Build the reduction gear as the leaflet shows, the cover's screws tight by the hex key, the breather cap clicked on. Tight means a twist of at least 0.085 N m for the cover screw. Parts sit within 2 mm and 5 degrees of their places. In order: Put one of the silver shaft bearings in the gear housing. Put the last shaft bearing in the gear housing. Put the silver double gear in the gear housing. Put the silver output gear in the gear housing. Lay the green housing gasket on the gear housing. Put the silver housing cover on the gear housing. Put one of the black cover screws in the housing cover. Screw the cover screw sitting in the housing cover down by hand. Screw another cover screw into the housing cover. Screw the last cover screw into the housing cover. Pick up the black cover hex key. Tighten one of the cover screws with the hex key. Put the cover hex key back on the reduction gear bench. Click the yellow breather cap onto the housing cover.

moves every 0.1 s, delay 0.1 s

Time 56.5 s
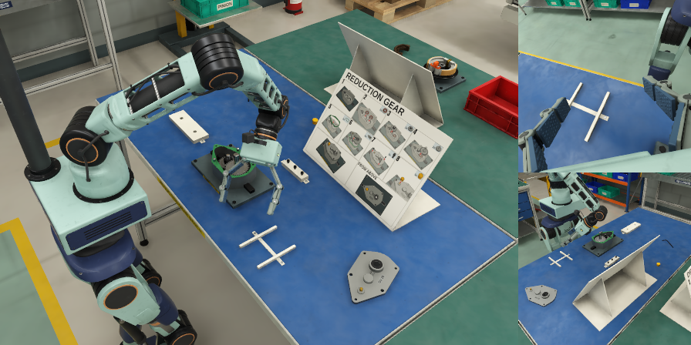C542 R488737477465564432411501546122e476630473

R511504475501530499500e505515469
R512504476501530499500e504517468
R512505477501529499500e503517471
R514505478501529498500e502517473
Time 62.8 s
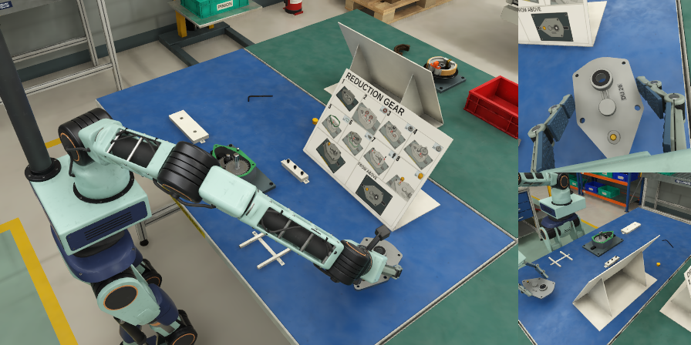C542 R566745442540571558582501443104e463652420

hold
B499503500
B498509500
B497515500
B497520500
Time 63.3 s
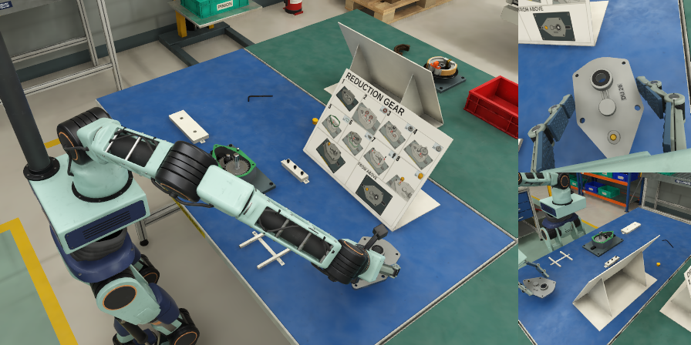C542 R564745444540571558582501443104e461652423

B495524500
B494528499
B494532499
B494534500
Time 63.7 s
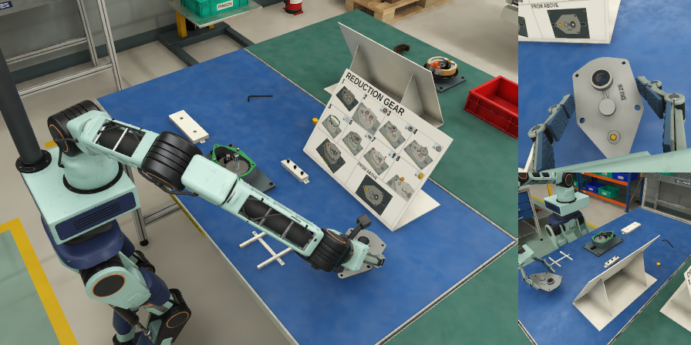C542 R555745452540571558582501442104e452652431

B493535500
B492535499
B493534499
B494533500
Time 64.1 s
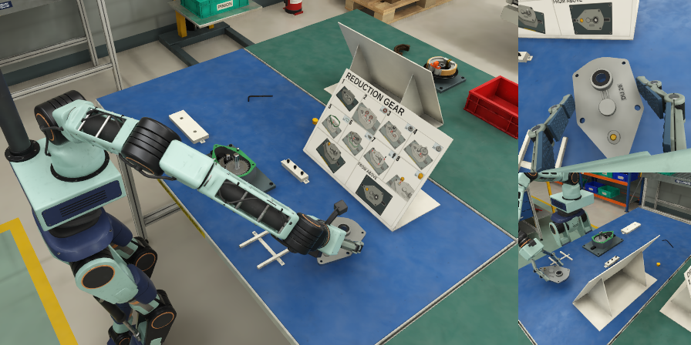C542 R543745463540571558582501442104e441652442

B494529500
B495525500
R500499499 B496521499
B497516500
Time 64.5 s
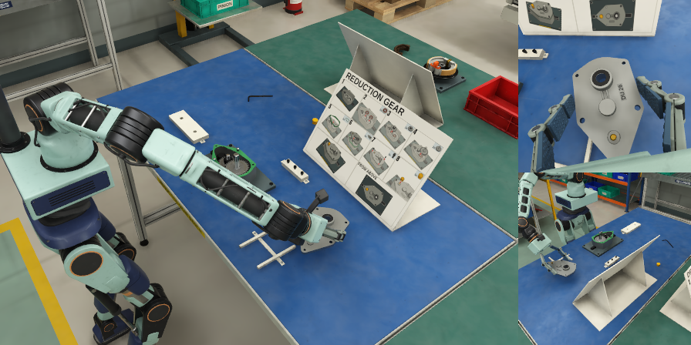C542 R535745471540571558582501442104e432652450

B498510500
hold
hold
hold
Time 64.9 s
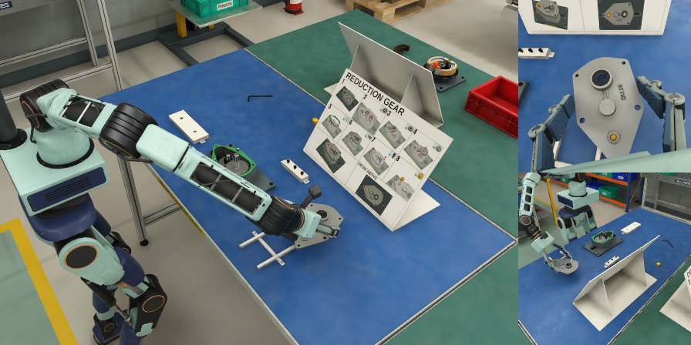C542 R533745473540571558582501442104e430652452

hold
hold
R496495501499496501500
R491491503497490501500
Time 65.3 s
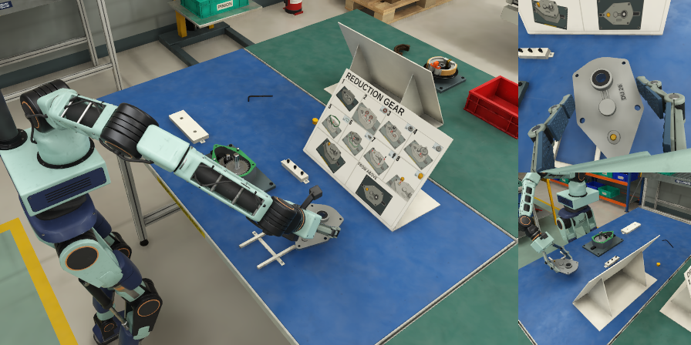C542 R532744473537572559584501446104e431652452

R486486507495483502500
R482484510493478503500
R481484513492474503500
R481485514492472502500
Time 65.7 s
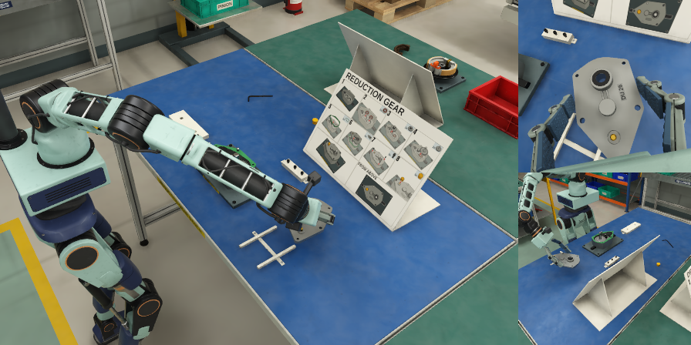C542 R525737478513579559598500478104e435650458

R482487515492471502500
R483489515493471501500
R484490516493471500500
R484490517494471499500
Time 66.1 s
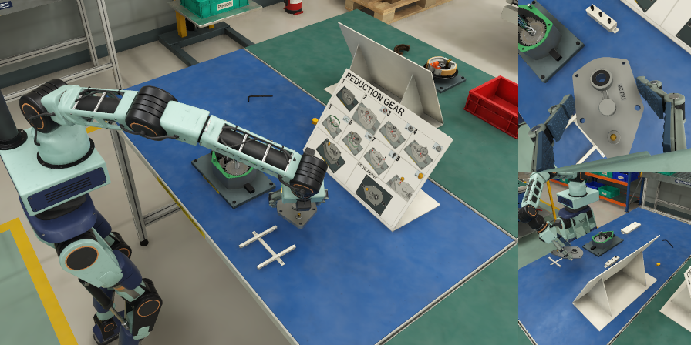C542 R517733485489586550598500522104e441651468

R485490517494471499500
R486492516495471498500
R487492517496470498500
R486492517496470498500
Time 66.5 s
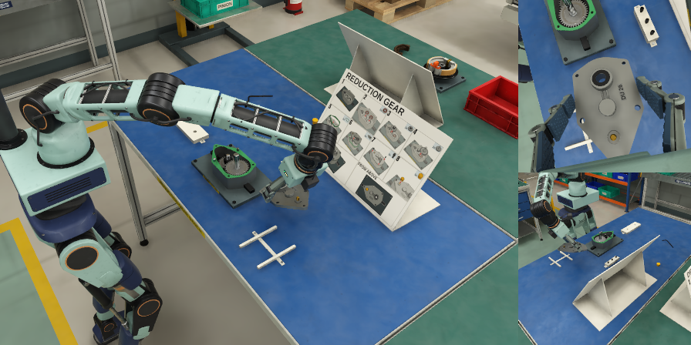C542 R512730491474589537582500558104e445648478

R487492518497471497500
R487492518498471498500e499487515
R488493517498470498500
R489494518499471498500
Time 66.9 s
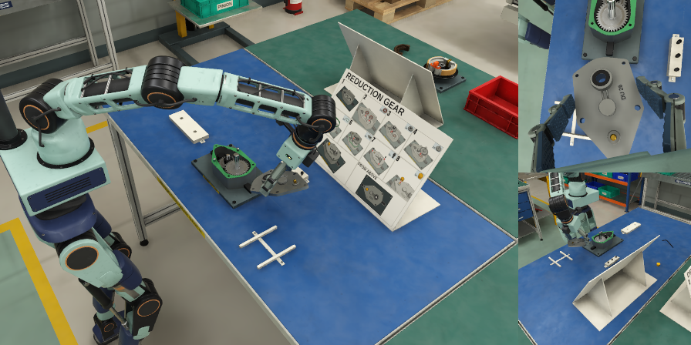C542 R506727500464592516543501590104e445642485

R488494518500471499500
R488493518500470499500
R490494518500471500500
R490495519500471500500
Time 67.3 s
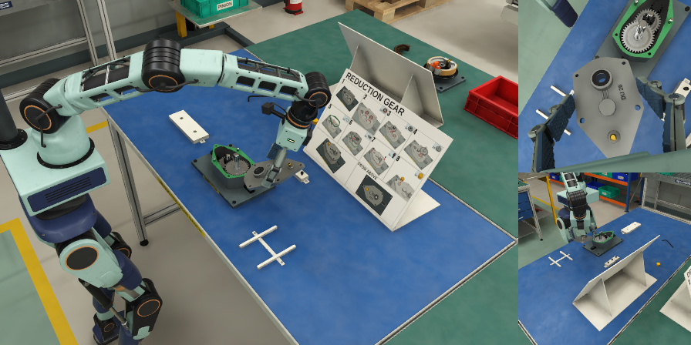C542 R501725508462592499499501600104e445636493

R490496519500471500500
R490495518499471501500e497491513
R491495519499470502500
R491497519499471502500
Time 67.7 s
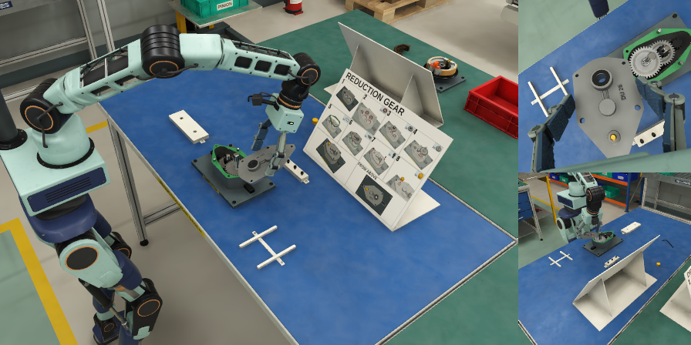C542 R498723515464592483460501592104e443632499

R491497519499471502500
R492496519498471503500
R492497519497472503500
R492498520497471503500
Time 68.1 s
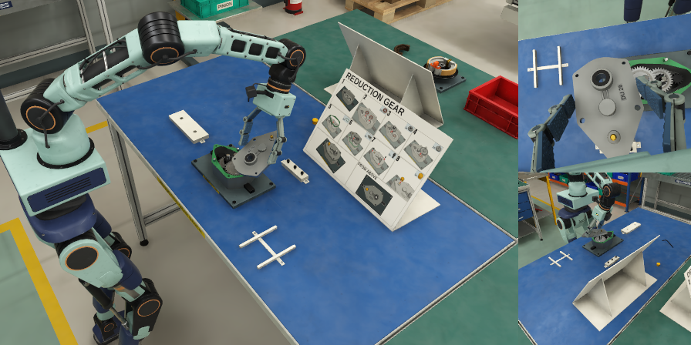C542 R494723524472590466424501565104e442628507

R492499520496471503500
R493499520495471503500e496494515
R494499520495471502500
R495500520494472502500
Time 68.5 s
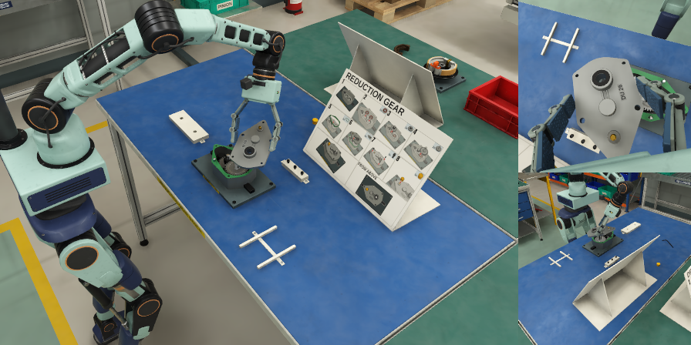C542 R491723532488586450403501525104e440625514

R495501521493472501500
R496502521493471500500
R496503521493472499500
R497505521492472499500e494497516
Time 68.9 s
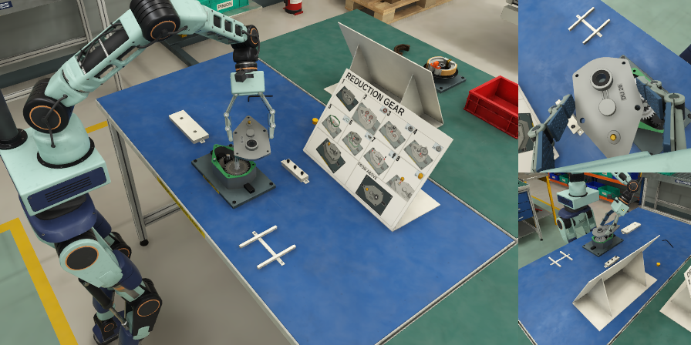C542 R489724541512580441402501482104e436621523

R500507522492473498500e496500516
R502509522493476497500e497501516
R502507517495482497500e498502513
R502506511496488498500
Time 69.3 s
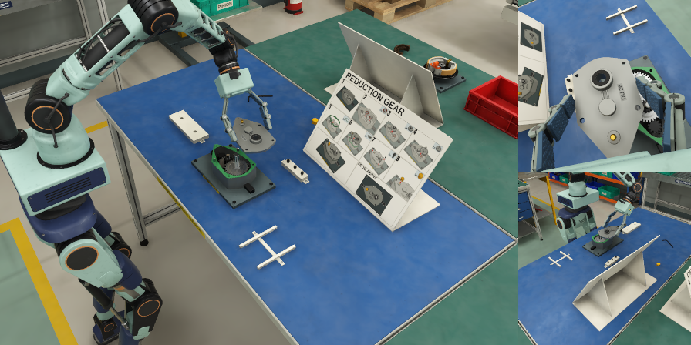C542 R490728550537572441414501449104e435622529

R501503505498494500500
R500500502500498500500
hold
hold
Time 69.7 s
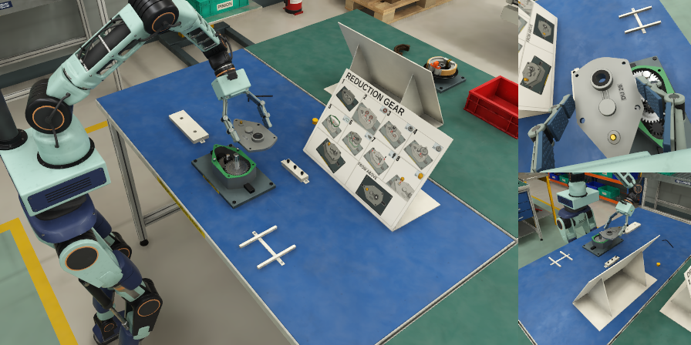C542 R490728552540571442417501444104e435622530

hold
hold
R494499496
R487499491
R477499484499500501500
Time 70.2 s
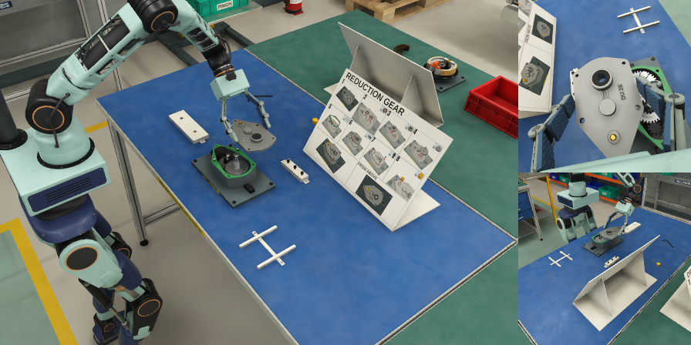C542 R488728550540571442417501444104e434620529

R470500479
R471501479500500501500e492487489
R475503482
R486504489
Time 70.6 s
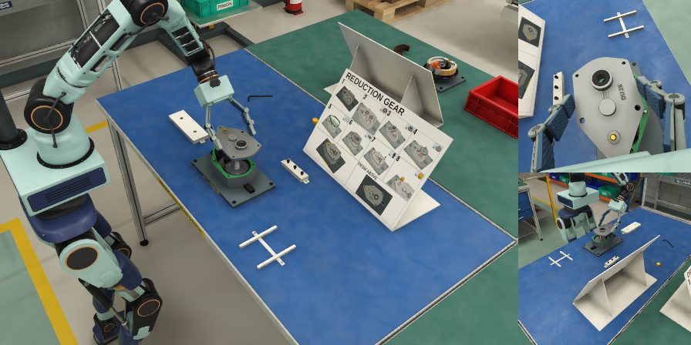C542 R476729541540571442418500443104e430614525

R494503497499501501500
R498502500
hold
hold
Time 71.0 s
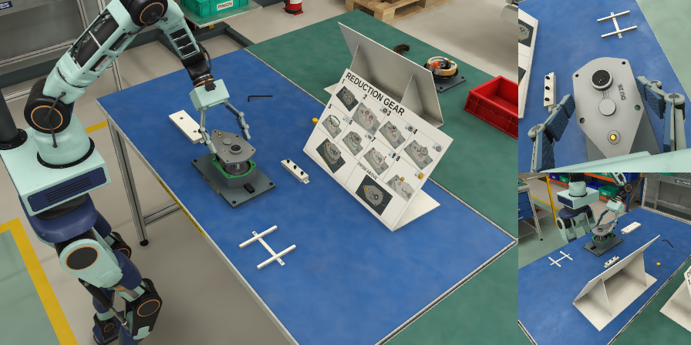C542 R474731540539571441417499444104e430615525

hold
R500500500
R500501500
R499503500
R499504500501500500500
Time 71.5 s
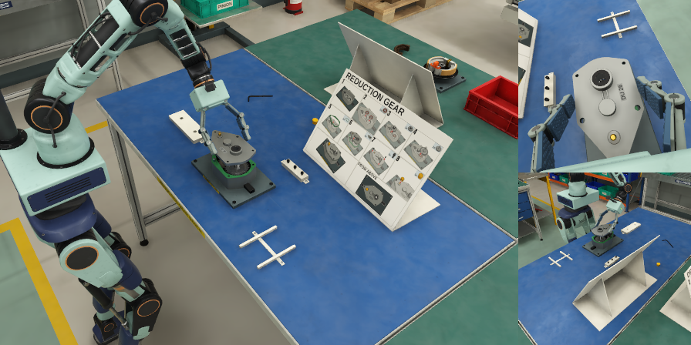C542 R474732540539571442417499444104e431615525

R500504500
R500504500
R499505501
R499505501
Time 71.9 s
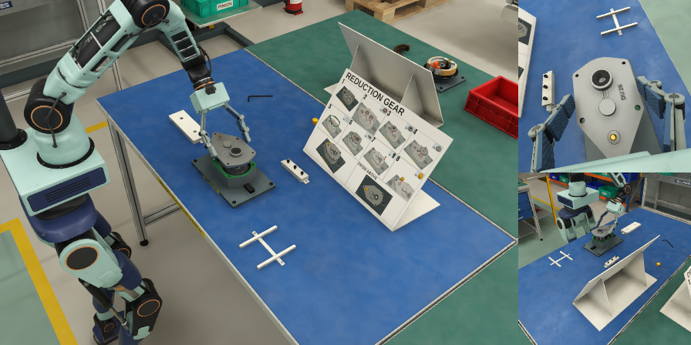C542 R474734540539572442417500444104e432616526

R500504500
R500504500
R500504501
R500504501
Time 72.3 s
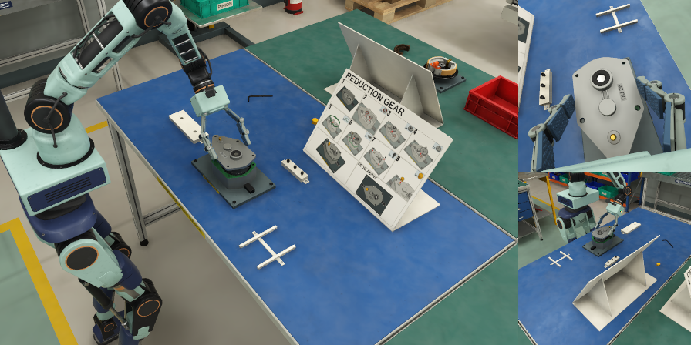C542 R474736540539572442417500444104e433618526

R499505500
R499505500
R499504500
R500504501
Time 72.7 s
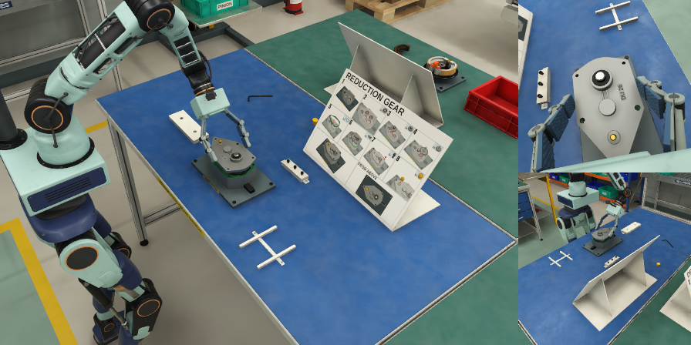C542 R474739540539572442417500444104e434619527

R500504501
R500504500
R499504500
R499505500
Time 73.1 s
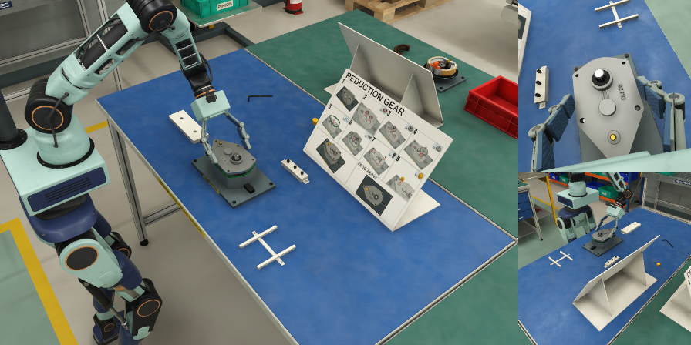C542 R474741540539572442417500444104e435621528

R500505501
R500504501
R499503501
R499502501
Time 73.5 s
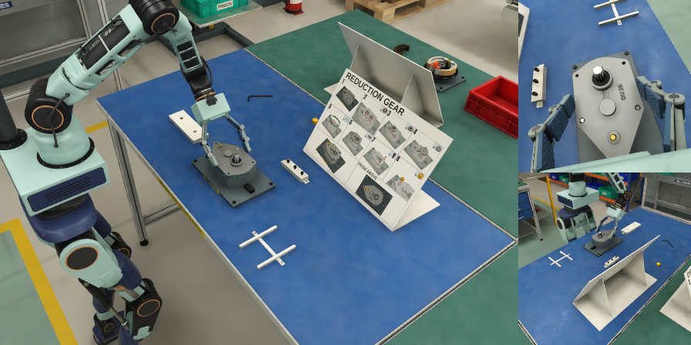C542 R474743540539572442417500444104e436622529

hold
hold
R500501500500499500514
hold
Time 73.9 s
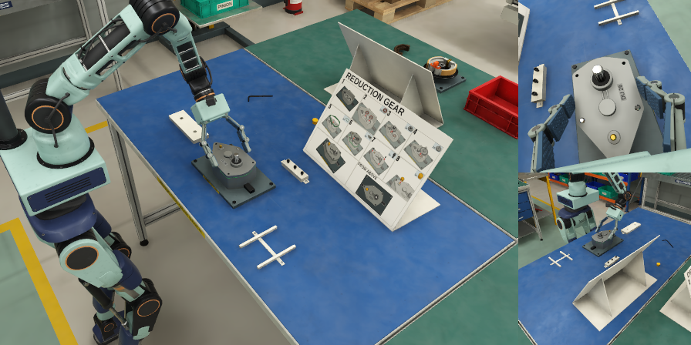C542 R474743540540571442418500443106e436622529

hold
R500500500
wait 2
R500496500
R500491501500500501460
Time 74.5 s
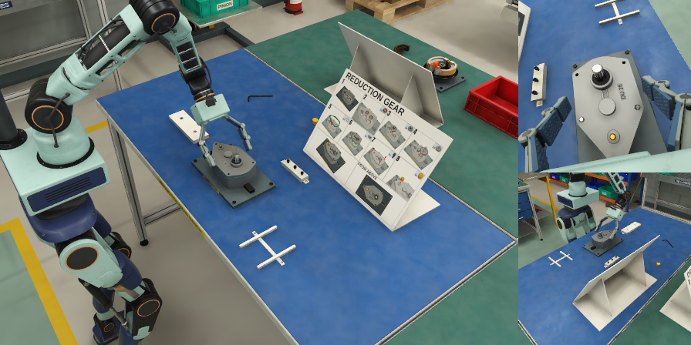C542 R474743540540571442418500443118e435622529

R502482505501500501460e494490492
R506475512503500502460e491486489
R515476521507499505460e492487486
R525481530512498509460e498493481
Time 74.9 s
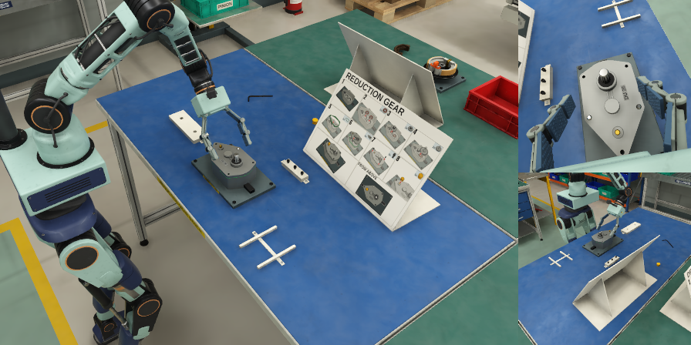C542 R476735544538574445418500443093e432617525

R538494528517497513460e509505473
R549507520520496515460e519518466
R555517509521496515473e526531461
R555524500521496515500e529543460
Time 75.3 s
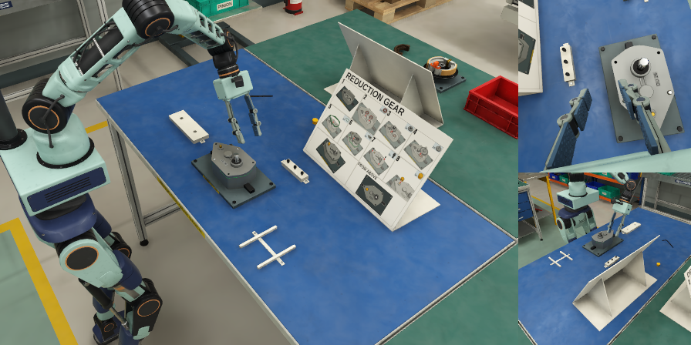C542 R494733555523592468421499439036e439624512

R553527494520496514500e529551465
R547526492518496512500e526554474
R534521493513497509500
R522515494508498506500
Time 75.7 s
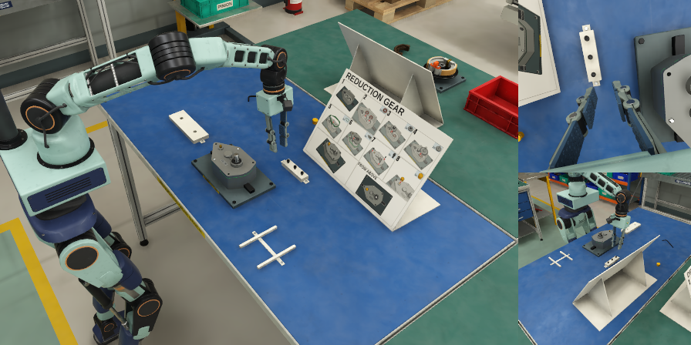C542 R515744552504600495424499435030e450646501

R511508497504499502500
hold
hold
hold
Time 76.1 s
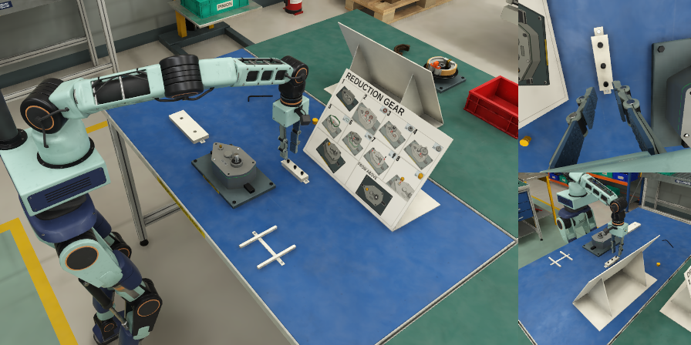C542 R519747551500600500425500434030e451650500

R500504499500500500489
R500509498
R500513498499501500500
R499515498
